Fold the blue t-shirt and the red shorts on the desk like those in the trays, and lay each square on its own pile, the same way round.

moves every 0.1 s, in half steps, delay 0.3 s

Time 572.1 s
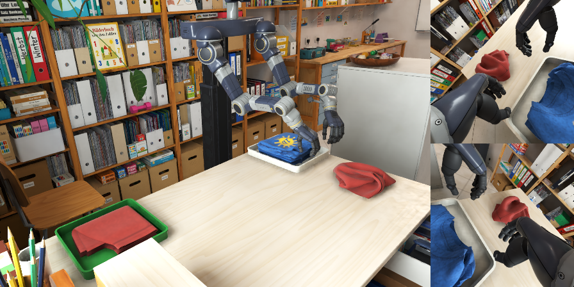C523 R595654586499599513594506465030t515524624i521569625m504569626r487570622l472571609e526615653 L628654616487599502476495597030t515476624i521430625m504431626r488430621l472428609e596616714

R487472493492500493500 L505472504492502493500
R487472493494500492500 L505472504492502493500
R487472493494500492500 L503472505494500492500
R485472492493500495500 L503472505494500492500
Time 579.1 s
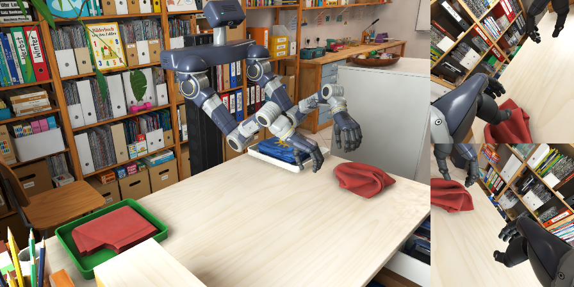C523 R577635510514599496593486466030t515524624i521569625m504569626r487570622l472571609e521632576 L621636549502599486481514597041t515481624i521425625m504425625r487425622l472423610e592632640

L522508507503528489500
L522508507503528489500
L522510507502528490500
L522510507502526490500
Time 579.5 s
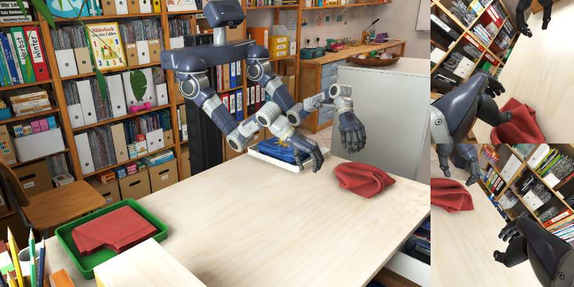C523 R577636510514599496593486466030t515524624i521569625m504569626r487570622l472571609e521632576 L626637550507599488500512599046t515484624i521423625m504423625r487422622l472420609e596629640

L522512507501526488500
L519512506501528488500
L520514507501528488500
L520514507500526487500
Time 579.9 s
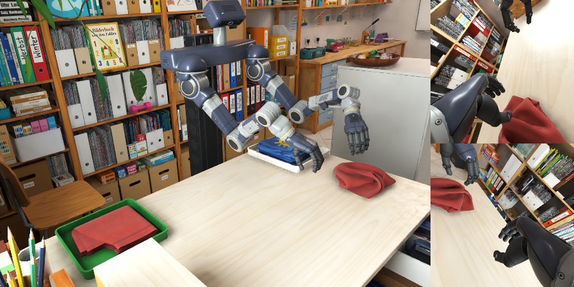C523 R577635510514599496593486466030t515524624i521569625m504569626r487570622l472571609e521632576 L631639551512599488521509597046t515484624i521423625m504423625r487422622l472420609e599626641

L518516508498526488500
L518520508498528488500
L519524510498528488500
L519524510496526488500
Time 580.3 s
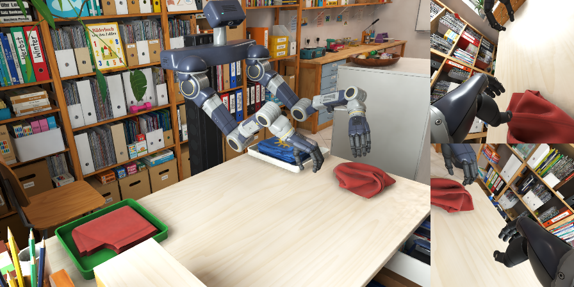C523 R577636510514599496593486466030t515524624i521569625m504569626r487570622l472571609e521632576 L636643552519597485541506591046t515484624i521423625m504423625r487422622l472420609e602624641

L517526511496526488500
L516528509495526487500
L515528508496524488500
L514526509495520491500
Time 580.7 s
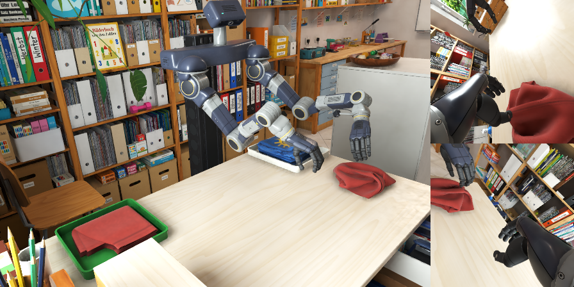C523 R577636510514599496593486466030t515524624i521569625m504569626r487570622l472571609e521632576 L641648553523595479559503580046t515484624i521423625m504423625r487422622l472420609e603622641

L508520507496516493500
L503514505497512495500
L502504504
L499500503
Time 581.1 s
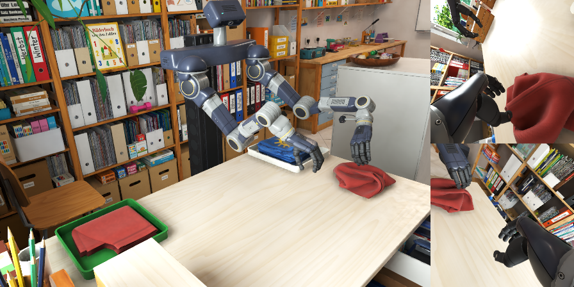C523 R577636510514599496593486466030t515524624i521569625m504569626r487570622l472571609e521632576 L645654555526592471572501569046t515484624i521423625m504423625r487422622l472420609e604621642

hold
hold
hold
hold
L498496501
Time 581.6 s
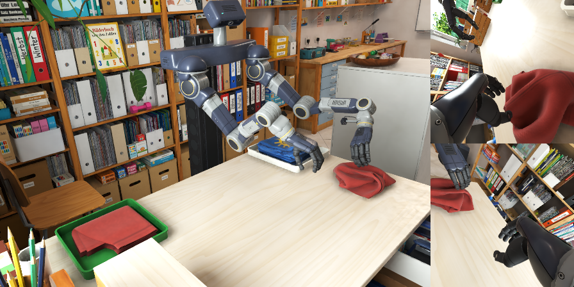C523 R577636510513599496593486466030t515524624i521569625m504569626r487570622l472571609e521632576 L645656555527591470575500566046t515484624i521423625m504423625r487422622l472420609e604621642

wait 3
L498506501
L498516501
L497524499
L497528499
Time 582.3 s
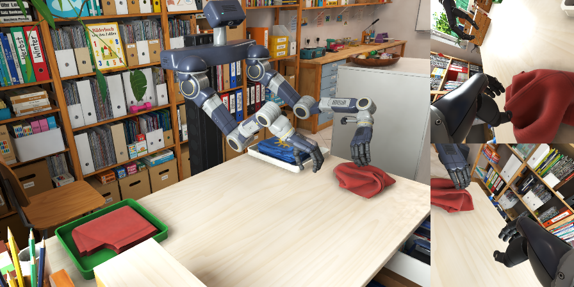C523 R577636510513599496593486466030t515524624i521569625m504569626r487570622l472571609e521632576 L646655555527591470575500566046t515484624i521423625m504423625r487422622l472420609e604621642

L498530501
L498530501
L500528500
L500528500
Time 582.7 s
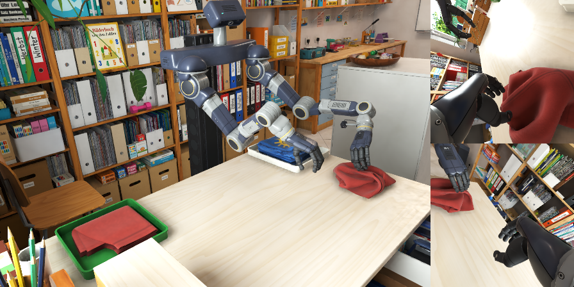C523 R577636510513599496593486466030t515524624i521569625m504569626r487570622l472571609e521632576 L646660555527591470575500566046t515484624i521423625m504423625r487422622l472420609e604622641

L498524501
L498518501
L498510501
hold
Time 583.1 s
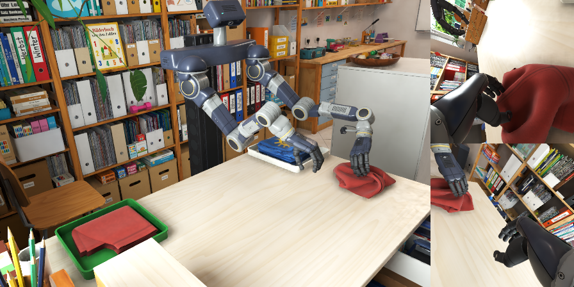C523 R577635510514599496593486466030t515524624i521569625m504569626r487570622l472571609e521632576 L646667555527591470575500566046t515484624i521423625m504423625r487422622l472420609e603622641

hold
hold
Lt500495500i500504500m500504500r500505500l500504500
hold
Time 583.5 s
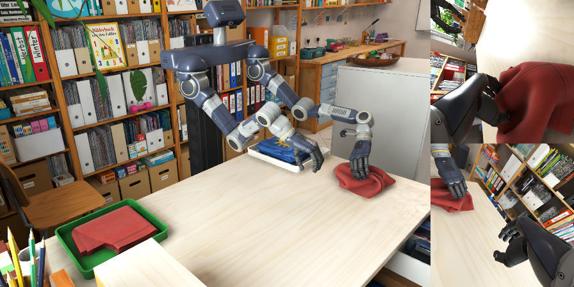C523 R577635510514599496593486466030t515524624i521569625m504569626r487570622l472571609e521632576 L646670555527591470575500566046t515484624i521423625m504423625r487422622l472420609e602623640

Lt500495500i500504500m500504500r500505500l500504500
Lt500496500i500504500m500504500r500505500l500504500
Lt500496500m500504500r500505500l500504500
Lt500496500i500504500m500504500r500505500l501504500
Lt500496500i500504500m500504500r500505500l501505500
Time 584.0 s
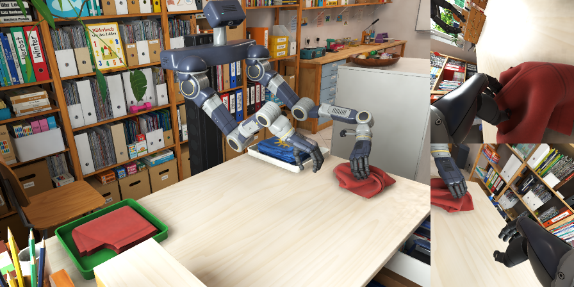C523 R577636510513599496593486466030t515524624i521569625m504569626r487570622l472571609e521632576 L646670555527591470575500566037t515479624i521427625m504428625r488427622l472425609e602623640

Lt500496500m500504500r500505500l500505500
Lt500496500i500504500m500504500r500505500l500505500
Lt500495500i500504500m500504500r500505500l500505500
Lt500495500i500504500m500504500r500505500l500506500
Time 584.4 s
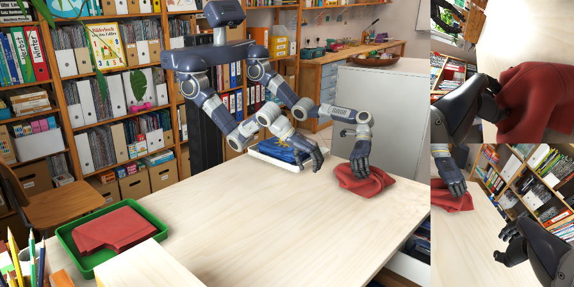C523 R577636510513599496593486466030t515524624i521569625m504569626r487570622l472571609e521632576 L646670555527591470575500566028t515475624i521432625m504433625r488434622l473431609e602623640

Lt500495500i500504500m500504500r500505500l500506500
Lt500495499i500504500m500504500r500505500l500506500
Lt500494499i500504500m500504500r500505500l500506500
Lt500494500i500505500m500504500r500506500l500506500
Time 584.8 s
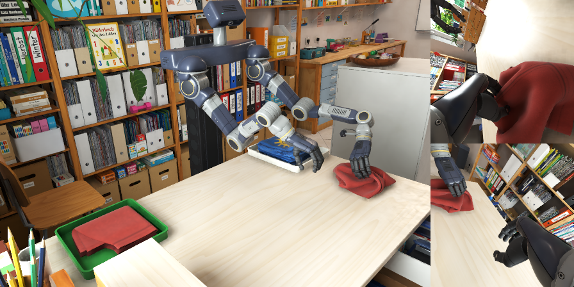C523 R577636510513599496593486466030t515524624i521569625m504569626r487570622l472571609e521632576 L646670555527591470575500566018t515471625i521436625m504438625r487440622l472438610e602623640

Li500505500m500504500r500506500l500506500
Lt500495500i500505500m500504500r500506500l500506500
Lt500493499i500505500m500504500r500506499l501505499
Lt500493499i500506500m500505500
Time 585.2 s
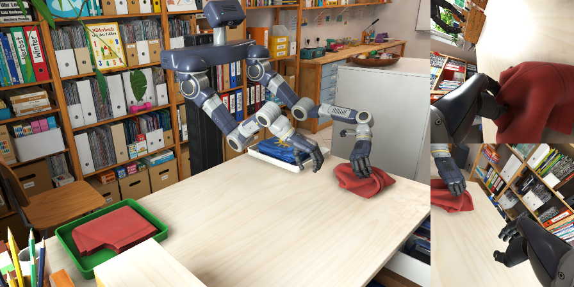C523 R577636510513599496593486466030t515524624i521569625m504569626r487570622l472571609e521632576 L646670555527591470575500566010t515467624i521440625m504442625r487446622l472444610e602623640

Lt500493499i500507499m500505500
Lt500497499i500508498m500505500
Lt500495498
Lt501482494i499509496m500504497
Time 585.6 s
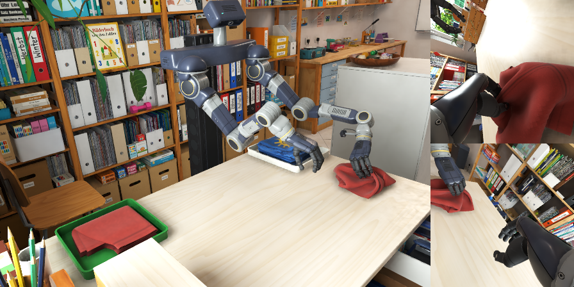C523 R577636510513599496593486466030t515524624i521569625m504569626r487570622l472571609e521632576 L646670555527591470575500566003t515464625i521445626m504447626r487453622l473451609e602623640

Lt503469488i498514494m500506496
Lt504461482i498519491m500509494
hold
hold
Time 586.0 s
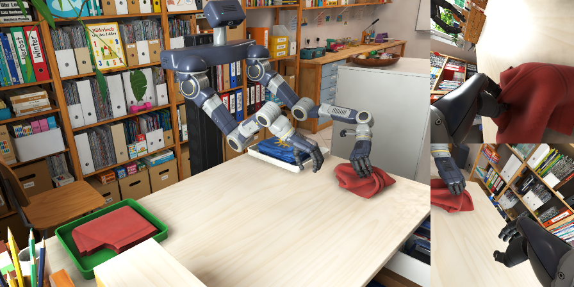C523 R577636510513599496593486466030t515524624i521569625m504569626r487570622l472571609e521632576 L646670555527591470575500566001t515465625i521448626m504449626r487453621l473451609e602623640

hold
Lm503509495
hold
hold
hold
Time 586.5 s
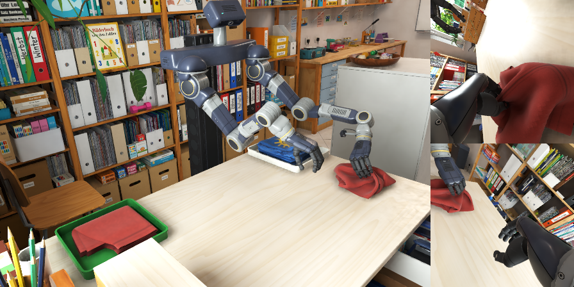C523 R577636510513599496593486466030t515524624i521569625m504569626r487570622l472571609e521632576 L646670555527591470575500566000t516462625i522447626m502449625r487453621l473451609e602623640

Lm501510495
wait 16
L498492501
L498486501
L496478502
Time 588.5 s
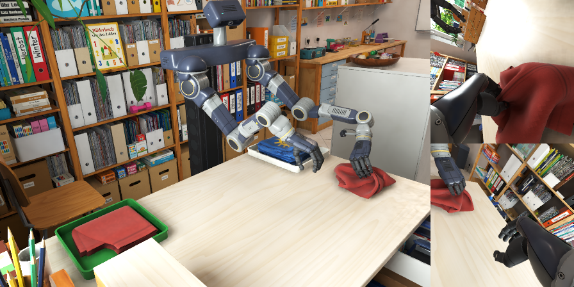C523 R577636510514599496593486466030t515524624i521569625m504569626r487570622l472571609e521632576 L646670555527591470575500566000t516462625i522447626m502449625r487453621l473451609e602623640

L496472502
L496464502
L496458502
L495454503
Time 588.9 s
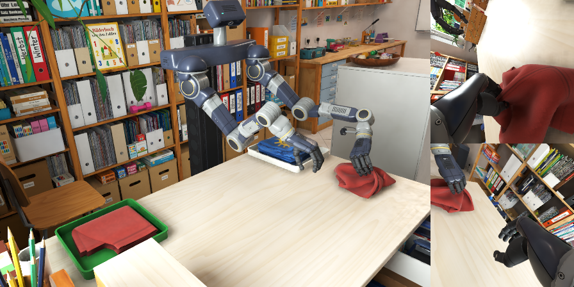C523 R577636510513599496593486466030t515524624i521569625m504569626r487570622l472571609e521632576 L646668555527591470575500566000t516462625i522447626m502449625r487453621l473451609e602623641

L495452503
L493452504
L492452502
L492452502
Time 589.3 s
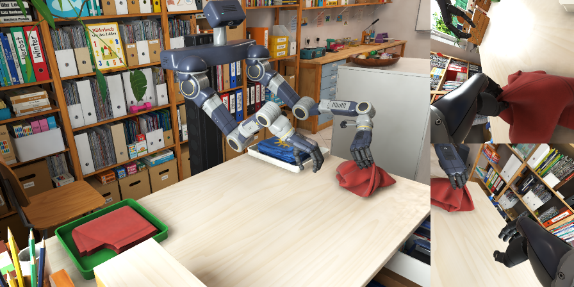C523 R577636510513599496593486466030t515524624i521569625m504569626r487570622l472571609e521632576 L645658555527591470575500566000t516462625i522447626m502449625r487453621l473451609e603622641

L490452503e513488502
L490452503
L490454503
L488452502
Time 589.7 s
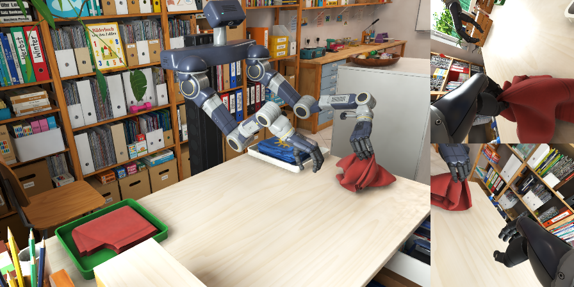C523 R577636510513599496593486466030t515524624i521569625m504569626r487570622l472571609e521632576 L644649555527591470575500566000t516462625i522447626m502449625r487453621l473451609e605620641

L484452504
L481452503
L481454503i497522490
L480456501
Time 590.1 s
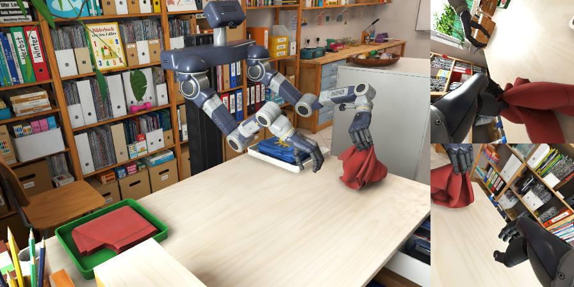C523 R577635510513599496593486466030t515524624i521569625m504569626r487570622l472571609e521632576 L642640555527591470575500566000t516462625i522447626m502449625r487453621l473451609e607618642

L478454501
L476454502
L477456503
L477456503
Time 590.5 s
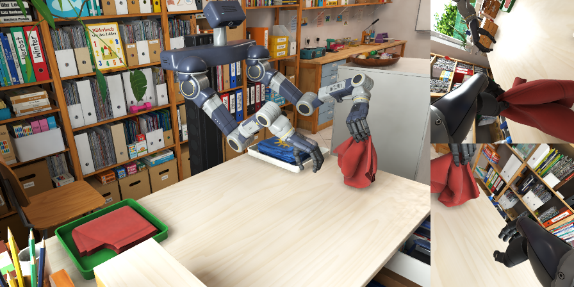C523 R577635510513599496593486466030t515524624i521569625m504569626r487570622l472571609e521632576 L638629556527591470575500566000t516462625i522447626m503450625r487453621l473451609e608616641

L476456502
L475458500
L475458500
L473458501
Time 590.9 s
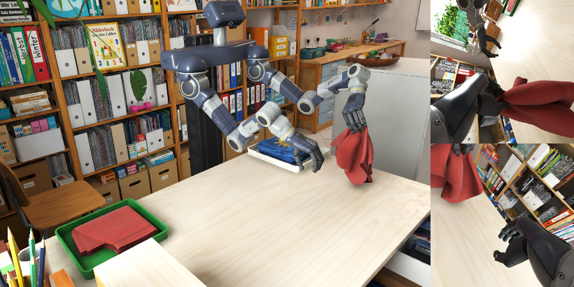C523 R577636510513599496593486466030t515524624i521569625m504569626r487570622l472571609e521632576 L634620556527591470575500566000t516462625i522447626m503450625r487453621l473451609e608614640

L473458501
L473460501
L472460499
L470462500
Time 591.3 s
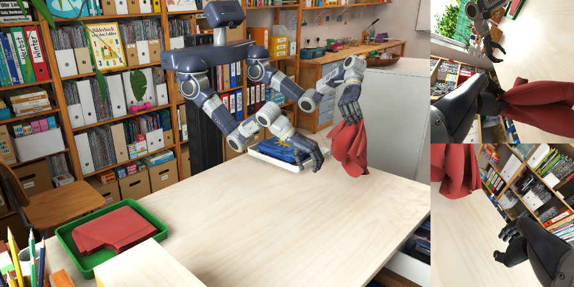C523 R577636510513599496593486466030t515524624i521569625m504569626r487570622l472571609e521632576 L628611556527591470575500566000t516462625i522447626m503450625r487453621l473451609e609611638

L472466499
L477470499
L479476500
L484482500
